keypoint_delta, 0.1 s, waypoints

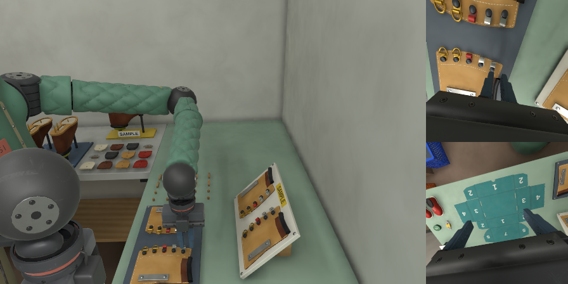R -184 383 270, 0 100 0, 1 0 100, 110. L -103 653 723, 0 100 0, 100 0 0, 16. Base. Camera 707, -2 43 90, 100 4 0

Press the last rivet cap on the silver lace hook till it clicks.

R499500499501500500501501500 L498494502495500500505500500 B500500500
